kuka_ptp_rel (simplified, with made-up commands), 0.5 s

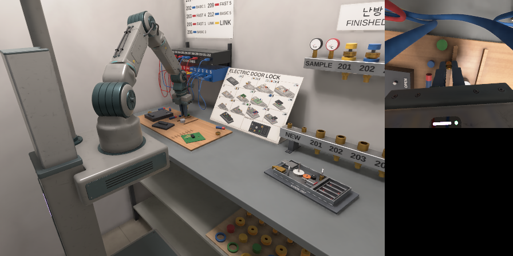R joints -41 50 -14 94 16 30 8, 561 293 37, 13 3 -99, 19 -98 -1, 11. Torso joints 544. Base. Camera -220 -750 511, 57 72 -40, 77 -64 -5

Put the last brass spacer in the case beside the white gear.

PTP_REL {A1 6.43, A2 -10.31, A3 -0.20, A4 12.41, A5 -1.11, A6 -2.39, A7 -5.54}
GRIP(8.8)
